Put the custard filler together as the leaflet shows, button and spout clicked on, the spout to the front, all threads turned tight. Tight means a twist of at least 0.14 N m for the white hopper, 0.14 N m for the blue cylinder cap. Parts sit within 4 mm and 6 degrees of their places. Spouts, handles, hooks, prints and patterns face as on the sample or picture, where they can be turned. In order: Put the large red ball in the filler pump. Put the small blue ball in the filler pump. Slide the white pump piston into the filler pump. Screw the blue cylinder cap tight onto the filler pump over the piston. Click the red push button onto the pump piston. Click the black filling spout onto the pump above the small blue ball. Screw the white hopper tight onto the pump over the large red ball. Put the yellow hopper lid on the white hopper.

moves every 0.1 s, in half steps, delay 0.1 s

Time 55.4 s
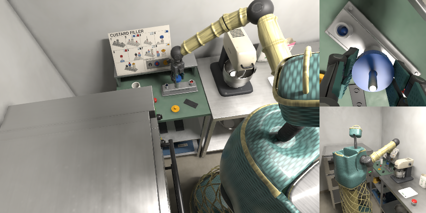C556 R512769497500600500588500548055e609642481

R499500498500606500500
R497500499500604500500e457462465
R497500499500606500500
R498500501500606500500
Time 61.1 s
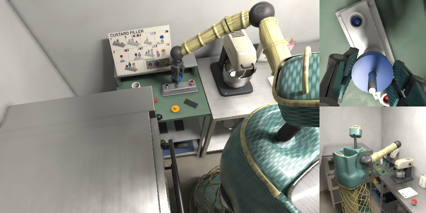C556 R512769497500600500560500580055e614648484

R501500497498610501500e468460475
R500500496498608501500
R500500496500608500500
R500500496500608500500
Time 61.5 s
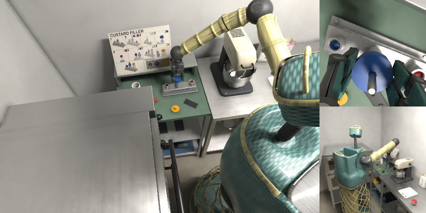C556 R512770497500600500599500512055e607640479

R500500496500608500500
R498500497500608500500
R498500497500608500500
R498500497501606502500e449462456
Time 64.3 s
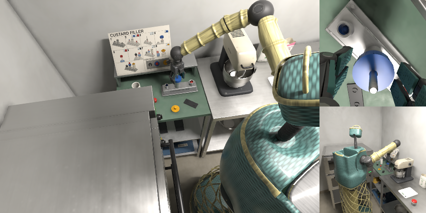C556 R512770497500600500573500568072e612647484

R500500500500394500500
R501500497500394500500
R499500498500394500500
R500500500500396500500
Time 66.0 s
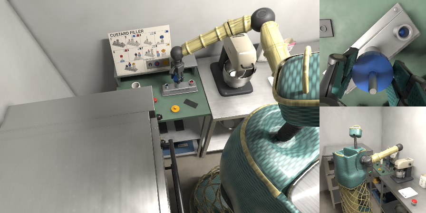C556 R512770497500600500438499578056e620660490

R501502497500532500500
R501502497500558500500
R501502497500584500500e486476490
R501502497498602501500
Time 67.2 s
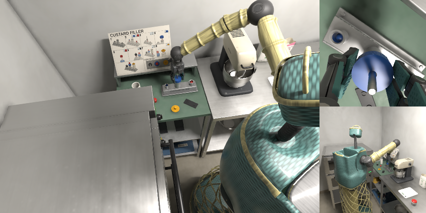C556 R512770497500600501595500531056e610644482

R500500496498608501500
R498500497498608501500
R498500497500608500500
R498500497500608500500
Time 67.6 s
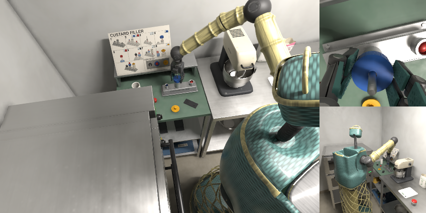C556 R512770497500600500588500453055e603636476

R498500497500608500500
R498500497500596500500
R499500498500574500500e460472466
R499500498500550500500
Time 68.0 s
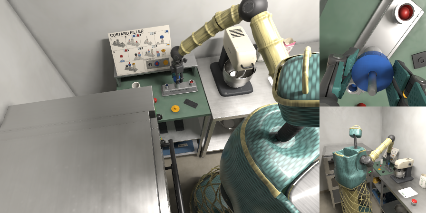C556 R512770497500600500535500406056e594629468

R499498498500528500504
hold
hold
hold
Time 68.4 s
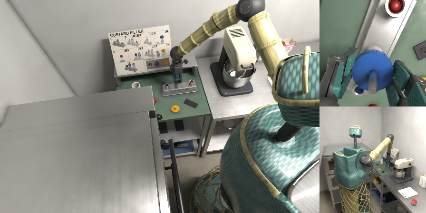C556 R512770497500600500522500402055e590627465

hold
R502498499500504500516
hold
hold
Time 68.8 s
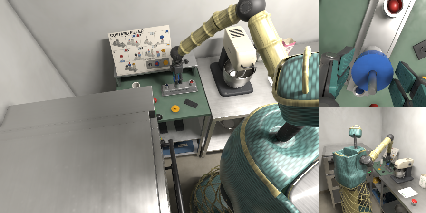C556 R512770497500600500520500402072e590627465

R497500499
hold
hold
hold
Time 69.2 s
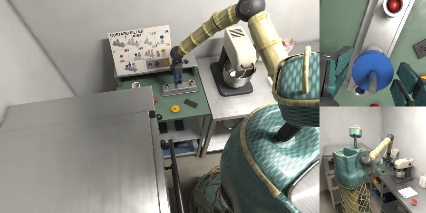C556 R512770497500600500519500402072e590627465

R502484499
R499466498
R489450493500498500500
R474450485500494500500
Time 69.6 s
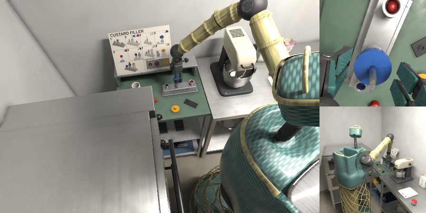C556 R512765497500600500519500402072e592625464

R450478472500486500500
R425512459500478500500
R412532453500476500500
R412536453500476500500
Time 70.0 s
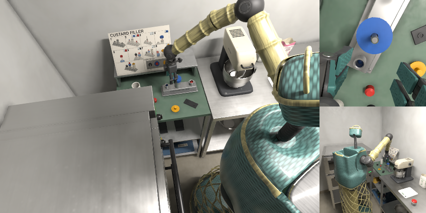C556 R500763490500600500531500405072e587624462

R416534451500476500500
R417534453501476502500
R417538453501476502500
R422546457501478502500
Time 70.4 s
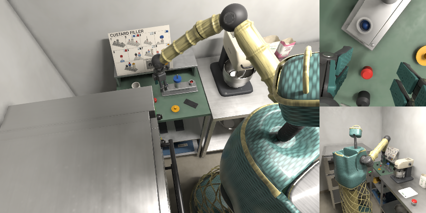C556 R481771480500600500548500412072e572634460

R438556465501484502500
R456564475500488500500
R478556488
R493540497
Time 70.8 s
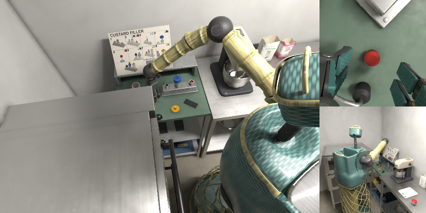C556 R469783472501600500558499418072e560646458

R502518499
R502504499
R500498500501500502500
hold
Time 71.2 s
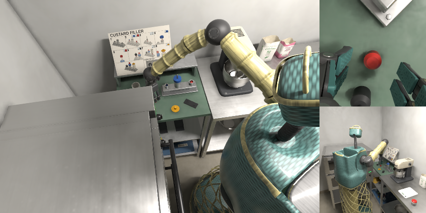C556 R469787472500600500558500418072e558650458

hold
R500512500500500500490
R502526499
R502538499
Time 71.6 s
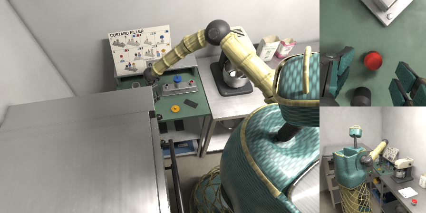C556 R469789472500600500558500418061e558650458

R501542502
R501538502
R500526500e489516497
R502514499e493506497
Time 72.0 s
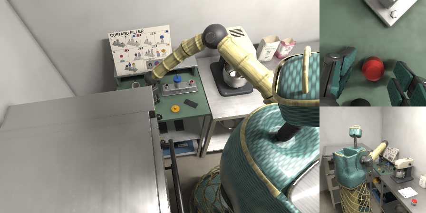C556 R469797473500600500558500418062e556656459

Re499500498
hold
hold
R500500500500500500460
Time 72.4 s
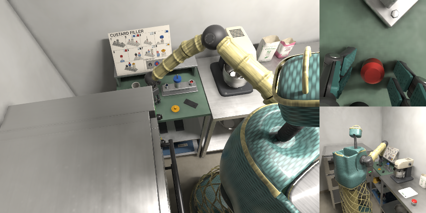C556 R469798473500600500558500418062e555657458

R499500498500500500460
R499500498500500500460
R500500500500500500460
R500500500500500500490
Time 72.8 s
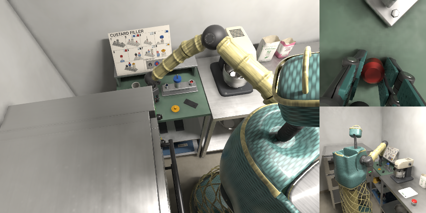C556 R469798473500600500558500418030e555657458

R500500500500500500490
R500496500500500500490
R500482500
R502464499
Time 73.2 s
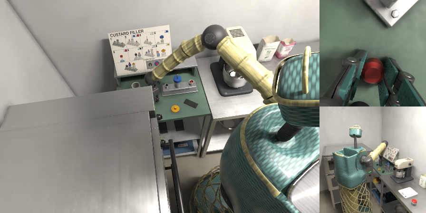C556 R469797473500600500558500418030e555657458

R508440502
R517422508
R538418519
R557428528
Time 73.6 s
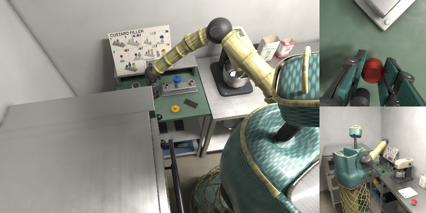C556 R471784474500600501558501418030e559648458

R570434537
R574436539499498498500
R573436537e572448514
R573436537e574448509
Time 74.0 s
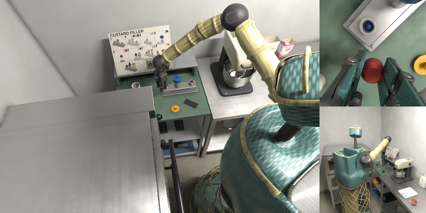C556 R486769482500600500558501419030e575635462

R573438537e576454509
R573440537e577458511
R570446537e574464509
R563454534500498500500e565472507
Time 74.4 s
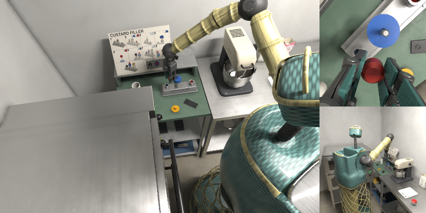C556 R502756490500600500558501419030e591625464

R547478527
R529496520
R512506509
hold
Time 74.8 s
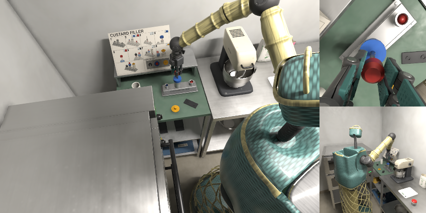C556 R511752496500600500559501419030e602621466

hold
hold
R503508505
R506520510
